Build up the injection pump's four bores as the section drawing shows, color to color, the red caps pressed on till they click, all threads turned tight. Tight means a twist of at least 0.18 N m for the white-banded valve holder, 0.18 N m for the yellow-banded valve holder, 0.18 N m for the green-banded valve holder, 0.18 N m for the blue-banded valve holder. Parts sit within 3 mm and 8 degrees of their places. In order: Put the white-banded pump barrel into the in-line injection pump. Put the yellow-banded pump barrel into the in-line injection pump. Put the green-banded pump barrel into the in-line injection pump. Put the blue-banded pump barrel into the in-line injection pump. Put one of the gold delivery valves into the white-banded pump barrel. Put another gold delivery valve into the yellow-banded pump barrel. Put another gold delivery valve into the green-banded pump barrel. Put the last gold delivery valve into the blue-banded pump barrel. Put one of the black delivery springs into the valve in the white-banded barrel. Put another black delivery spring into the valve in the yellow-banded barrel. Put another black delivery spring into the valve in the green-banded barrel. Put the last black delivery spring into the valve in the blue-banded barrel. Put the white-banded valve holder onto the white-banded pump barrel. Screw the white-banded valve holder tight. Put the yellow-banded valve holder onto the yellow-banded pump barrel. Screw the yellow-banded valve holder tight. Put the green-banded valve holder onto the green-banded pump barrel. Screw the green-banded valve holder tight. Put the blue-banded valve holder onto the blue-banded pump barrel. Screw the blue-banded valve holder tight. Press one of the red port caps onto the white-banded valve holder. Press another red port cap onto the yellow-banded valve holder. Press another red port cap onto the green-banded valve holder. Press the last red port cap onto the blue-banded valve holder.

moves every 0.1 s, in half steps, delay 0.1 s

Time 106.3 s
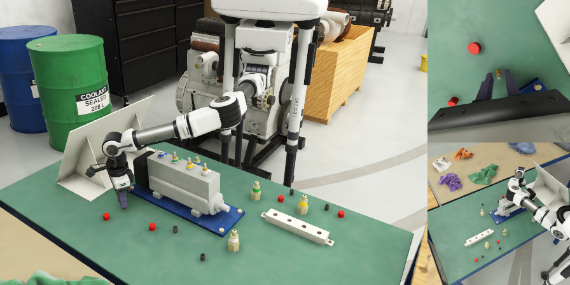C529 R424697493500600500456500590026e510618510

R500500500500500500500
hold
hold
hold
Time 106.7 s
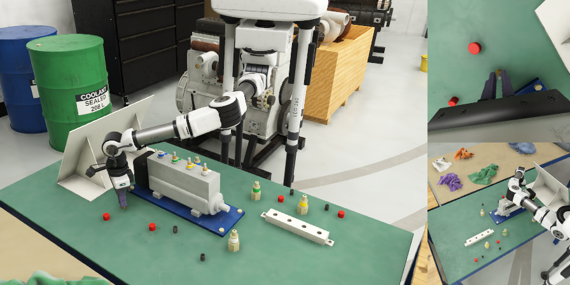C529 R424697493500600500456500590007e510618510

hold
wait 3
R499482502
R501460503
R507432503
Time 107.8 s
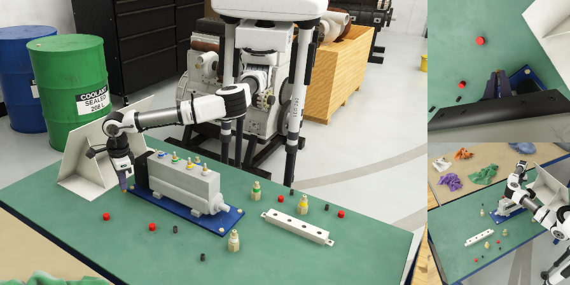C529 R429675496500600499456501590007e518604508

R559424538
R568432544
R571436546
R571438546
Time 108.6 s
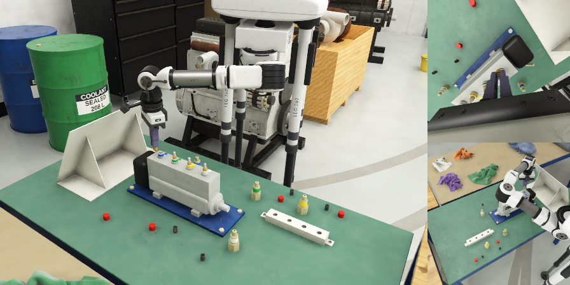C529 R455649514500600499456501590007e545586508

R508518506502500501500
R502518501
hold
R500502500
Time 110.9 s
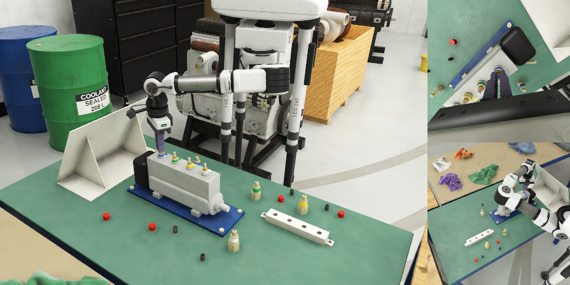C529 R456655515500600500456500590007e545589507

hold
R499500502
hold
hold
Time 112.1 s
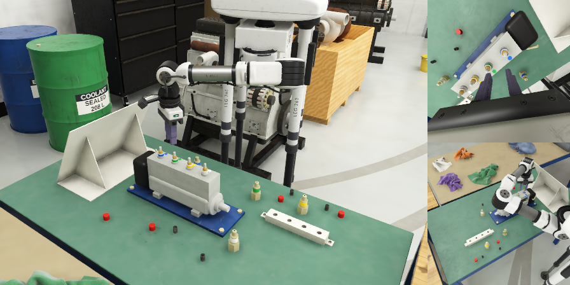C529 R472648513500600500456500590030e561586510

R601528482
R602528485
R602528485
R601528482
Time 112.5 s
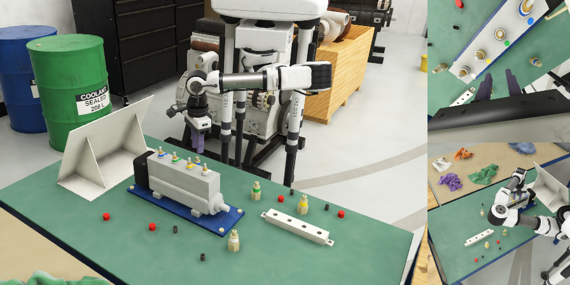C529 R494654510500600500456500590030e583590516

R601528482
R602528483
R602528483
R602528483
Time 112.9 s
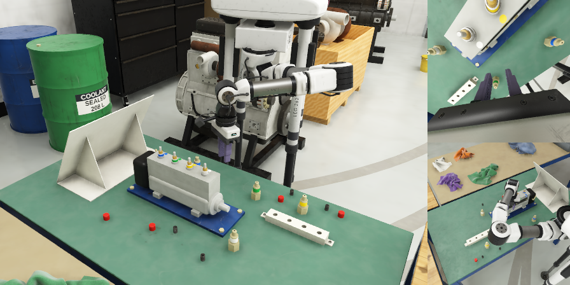C529 R517660507500600500456500590030e603594528

R600528484e575526567
R600528484
R602528483
R602530483
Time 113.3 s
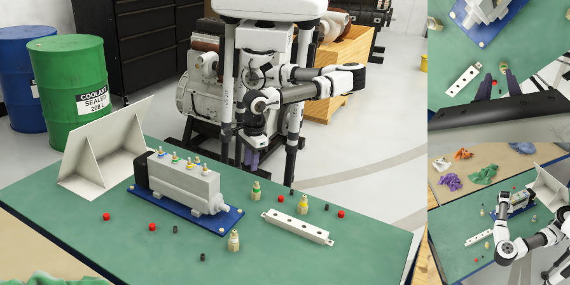C529 R539666503500600500456500590030e618599544

R601530482
R601528482
R602528485
R602528483
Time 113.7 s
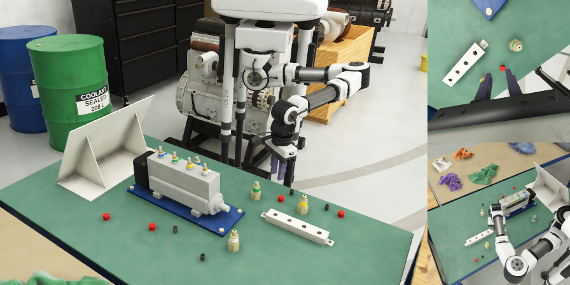C529 R561673500500600500456500590030e627603559

R602528483
R602528483
R600528484
R600528484e514522542
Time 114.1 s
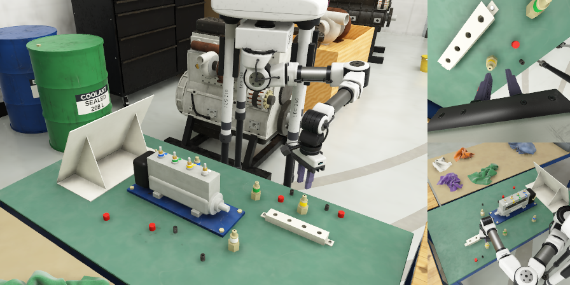C529 R583679497500600500456500590030e631606571

R595530484
R571538489
R545544494
R520538496
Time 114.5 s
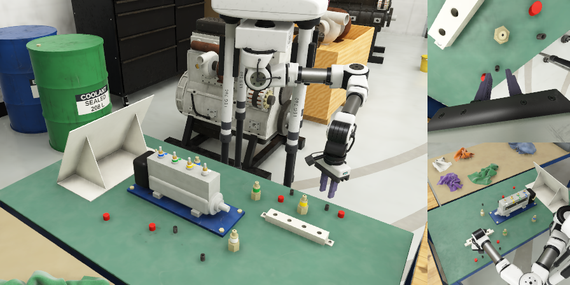C529 R599687495500600500456500590030e633612576

R505528498
R500516500
hold
R498502499
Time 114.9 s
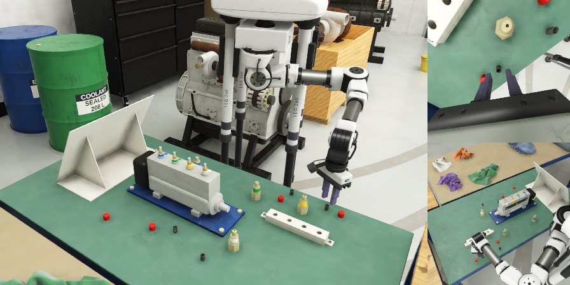C529 R600691495500600500456500590030e633614575

hold
hold
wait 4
R499516502
R497532501
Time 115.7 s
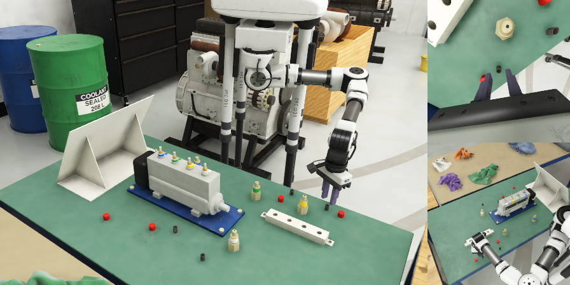C529 R600691495500600500456500590030e633614575

R498534499
R500526500
R502516501
R502508501
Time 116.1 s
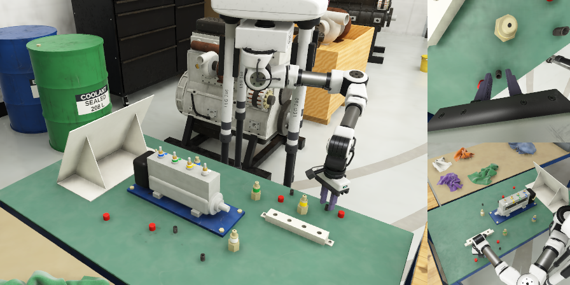C529 R600698495500600500456500590030e633617574

hold
hold
R500500500500500500470
hold
hold
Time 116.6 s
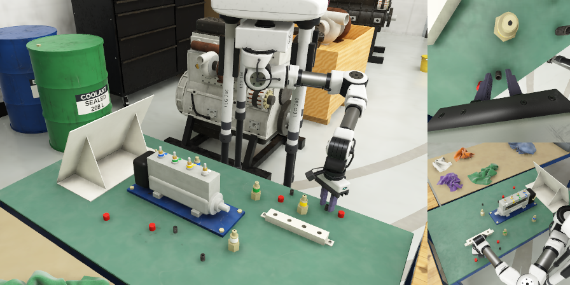C529 R600698495500600500456500590030e633617574

hold
hold
hold
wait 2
R500482500
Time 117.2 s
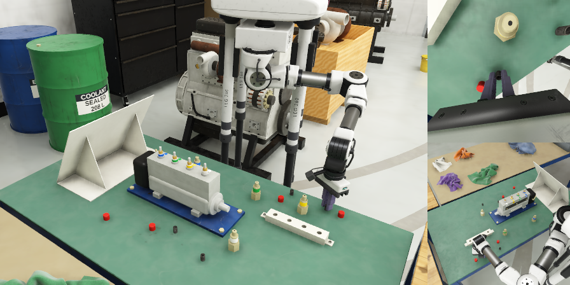C529 R600698495500600500456500590013e633617574

R498460499
R487434499
R472418498
R448420498
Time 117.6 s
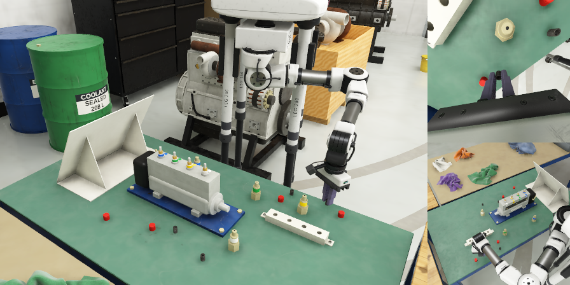C529 R598688495500600500456500590013e633610574

R428430500e492472474
R413446497
R405458496
R401462496
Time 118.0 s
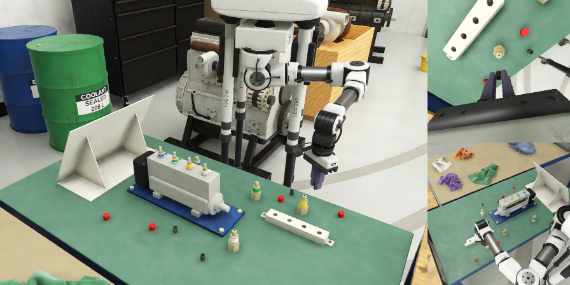C529 R581674494501600500456500590013e630604566

R400462498499500502500
R402462497
R402462497
R402462497
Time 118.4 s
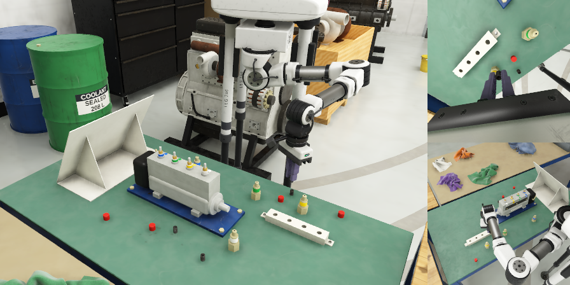C529 R560666493500600500456501590013e623599553

R402464499
R400464498
R401462496
R402462497
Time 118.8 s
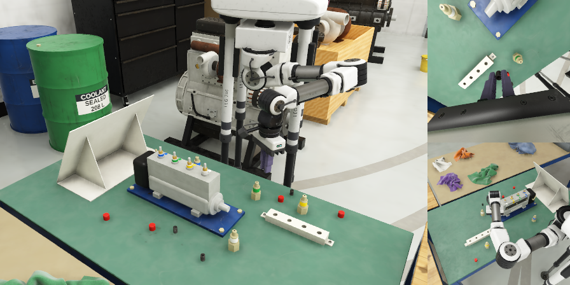C529 R538658492500600500456501590013e612594538

R402462497
R402462497
R402464497
R402464497
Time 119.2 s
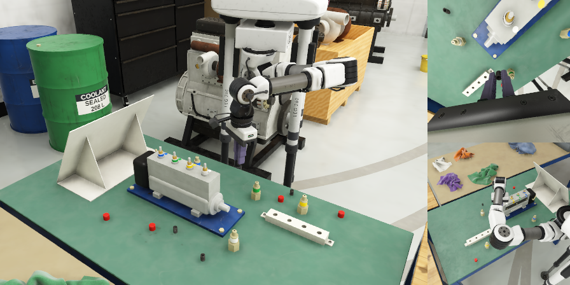C529 R517649491500600500456501590013e597588525

R406466499
R424482498
R444500498
R470514499
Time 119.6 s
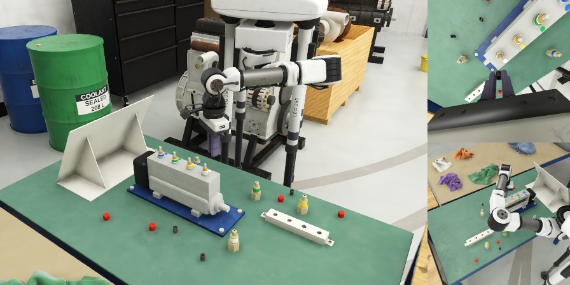C529 R498644490500600500456501590013e583586517

R489520499
R498514499
R500506500
hold
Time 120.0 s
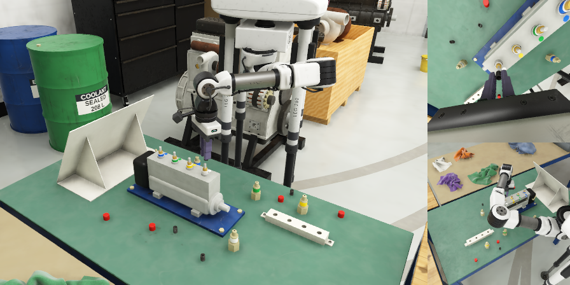C529 R496647490500600499456500590013e581587516

R500502500
hold
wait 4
R500502500
R496504498503500499500
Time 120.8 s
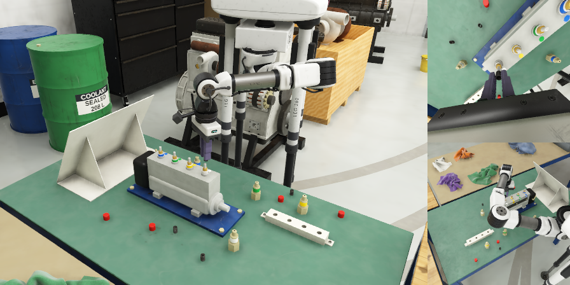C529 R496647490500600499456501590013e582587516

R495508497
R496510498
R500510500
R500510500
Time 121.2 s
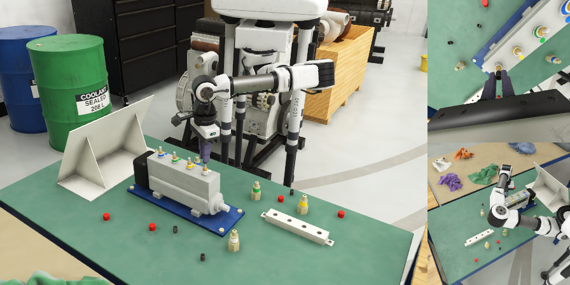C529 R495649490500600501456500590013e580588515

R500512500
R500512500
R500512500
R500512500
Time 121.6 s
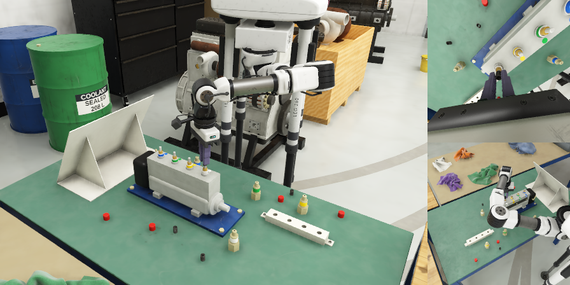C529 R495652490500600501456500590013e580589515

R500512500
R500510500
R500506500
hold
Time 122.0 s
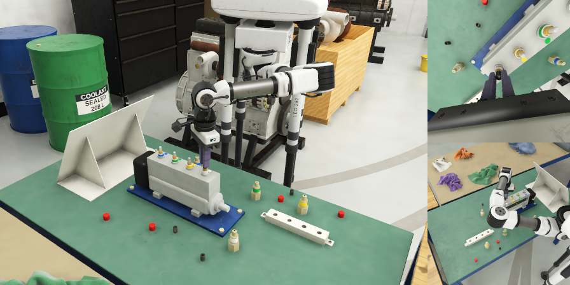C529 R495654490500600500456500590013e580590515

hold
R500504500500500500516
hold
hold
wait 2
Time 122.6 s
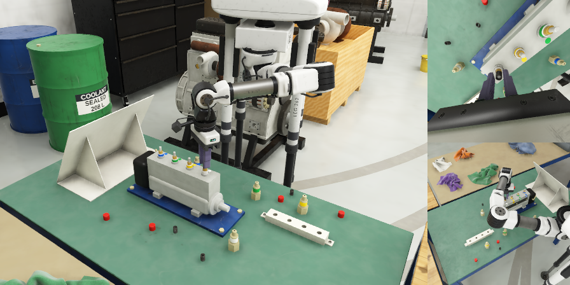C529 R495654490500600500456500590029e580590515

hold
hold
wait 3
R500480500
R504462502
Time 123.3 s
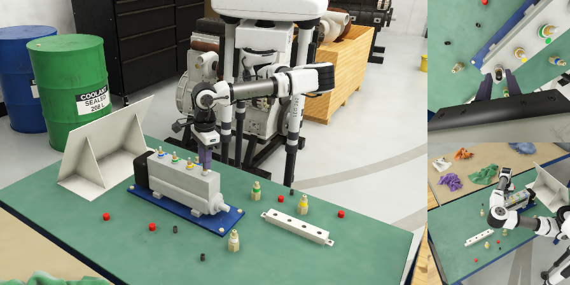C529 R495653490500600500456500590029e581590515

R525458507
R549468514
R570500521
R584532528
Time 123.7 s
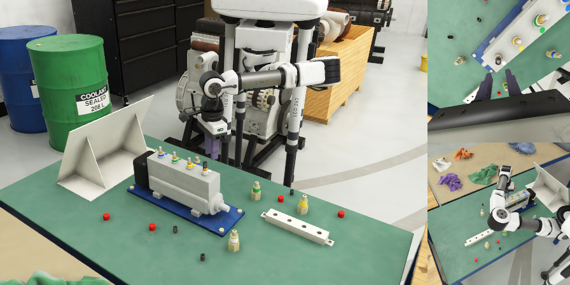C529 R504647493500600500456500590029e589587520

R590548528
R592548529
R590548528
R590548528e577530566
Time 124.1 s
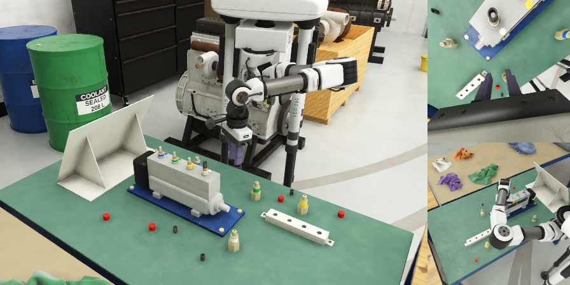C529 R524658499500600500456500590029e607592533

R590548528500500500500e573534571
R590548528
R592548529
R592548529
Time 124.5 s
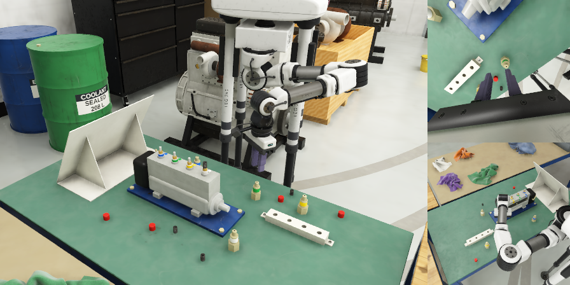C529 R544668506500600500456500590029e622598550

R590548528
R590548528
R590548528
R584548528
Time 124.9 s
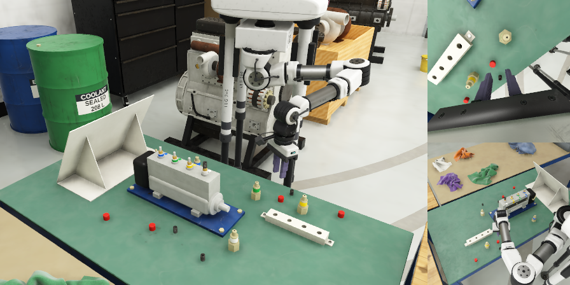C529 R564679513500600500456500590029e631603570

R563550520
R539550511
R517542506
R505528503
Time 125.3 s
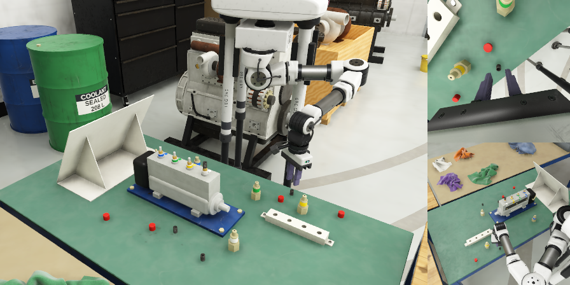C529 R573689516500600501456499590029e633608578

R500516500
R500508500
hold
hold
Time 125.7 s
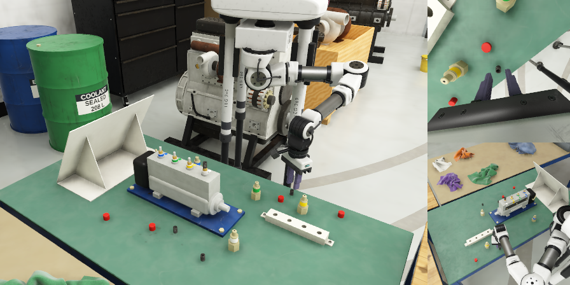C529 R574691516500600500456500590029e633609578

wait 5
R498516499
R496532498
R498534499
R501526498
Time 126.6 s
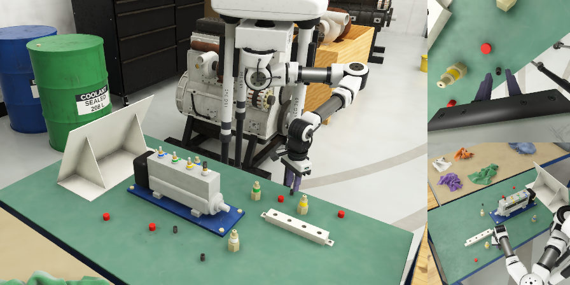C529 R573696516500600500456500590029e633612576

R500516500
R500508500
Re502512505
hold
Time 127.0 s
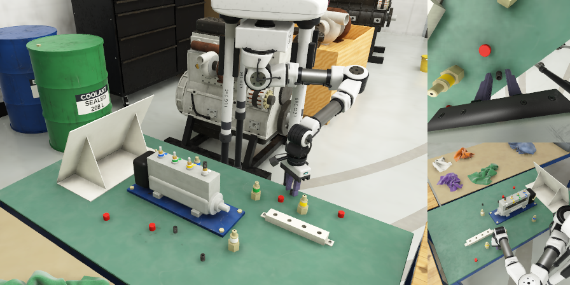C529 R573699516500600500456500590029e633614576

hold
R500500500500500500471
hold
hold
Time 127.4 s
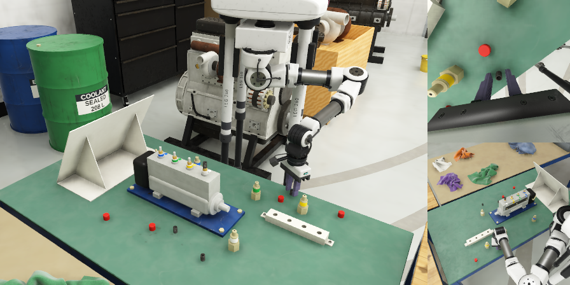C529 R573699516500600500456500590024e633614577

hold
hold
hold
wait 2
R500482500
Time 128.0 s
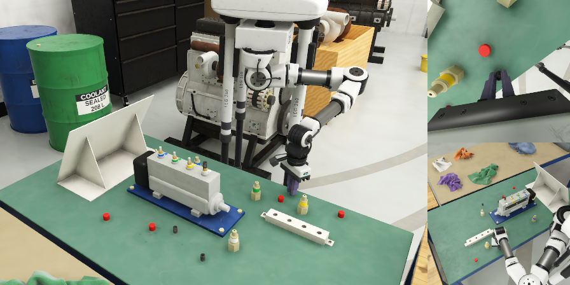C529 R573699516500600500456500590013e633614577

R494462499
R474446495
R450438490
R429440487500500500500
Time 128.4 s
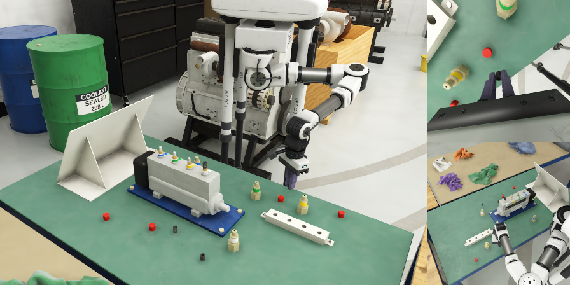C529 R568688514500600500456500590013e632609573

R414446487
R410452485
R410452485
R408452484
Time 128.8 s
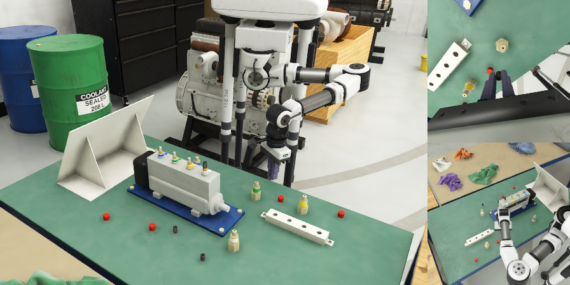C529 R549677511500600500456500590013e625604555

R410452485
R411452483
R410452485
R410452485
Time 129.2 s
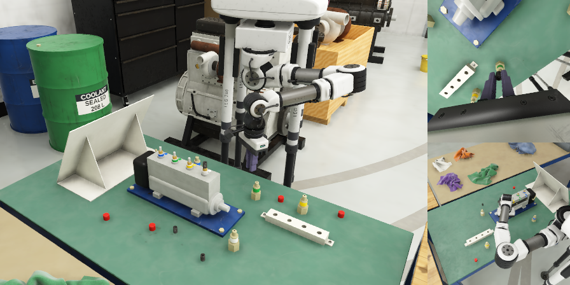C529 R529666507500600500456500590013e613599537

R410452485
R410452485
R411452483
R409452482
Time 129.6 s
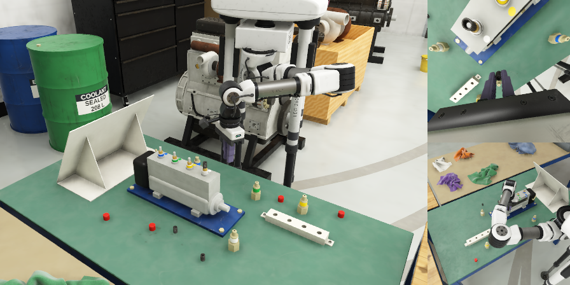C529 R509656503500600500456500590013e596593523

R410452485
R412454486
R415458485
R431474488
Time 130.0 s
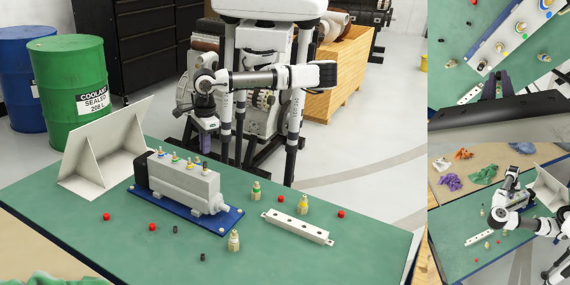C529 R490645500500600500456500590013e578587514

R450494490500500500500
R472510494
R490518498
R500516500
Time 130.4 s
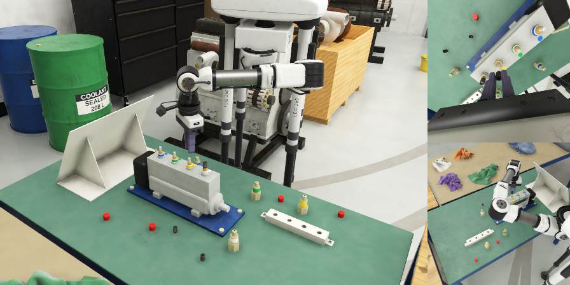C529 R483646498500600500456500590013e571588512

R502508501
hold
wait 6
R498502499
R495506497
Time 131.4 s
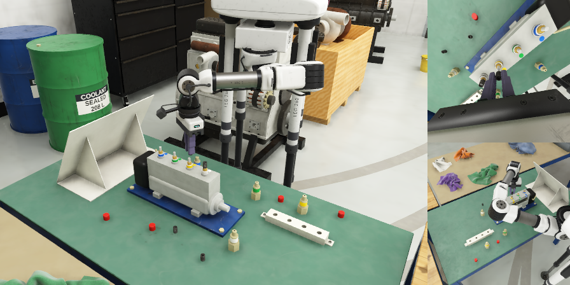C529 R483648498500600500456500590013e571588512

R493508497
R496510498
R500510500
R500512500
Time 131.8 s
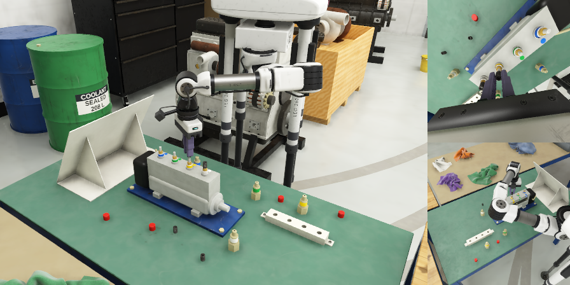C529 R482649498500600500456500590013e570589511

R500512500
R500512500
R500512500
R500510500
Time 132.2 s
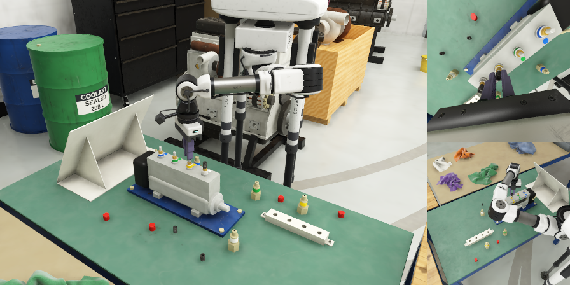C529 R482652498500600500456500590013e570590511

R500510500
R500512500
hold
hold
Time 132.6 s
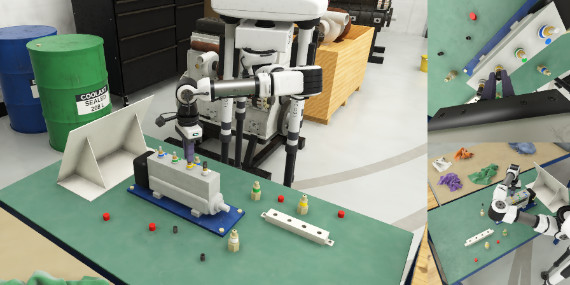C529 R482654498500600500456500590013e570591510

R500504500500500500516
hold
hold
hold
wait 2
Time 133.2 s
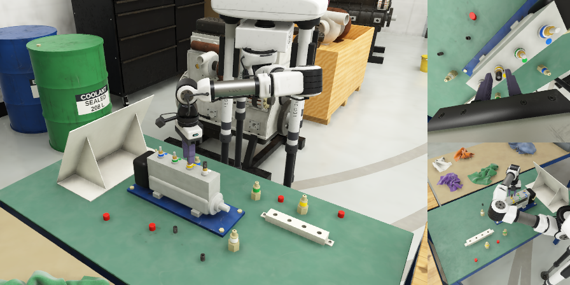C529 R482654498500600500456500590029e570591510

hold
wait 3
R500482500
R502464496
R506458478
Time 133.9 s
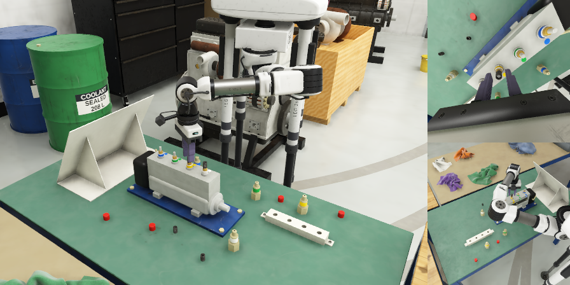C529 R482651498500600500456500590029e571590511

R509468456
R512502435
R514536421
R516554413
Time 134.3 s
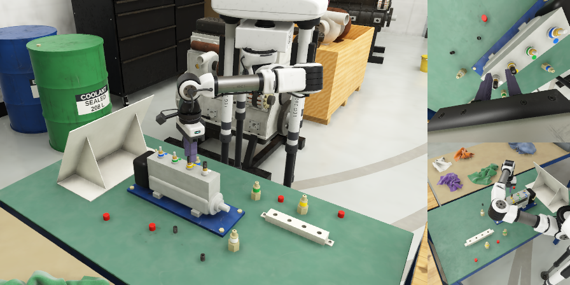C529 R485650485500600500456500590029e570591510

R517554411
R516554413
R516554413
R516554413
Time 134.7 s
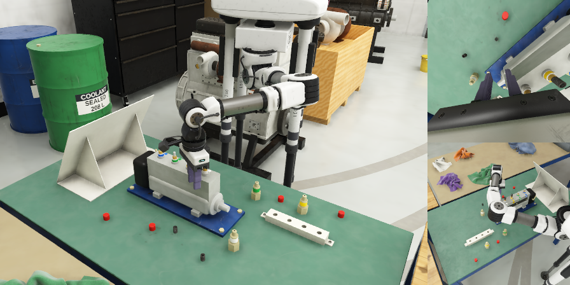C529 R489662465500600501456499590029e567600508

R516554413
R516554413
R516554413
R514560421
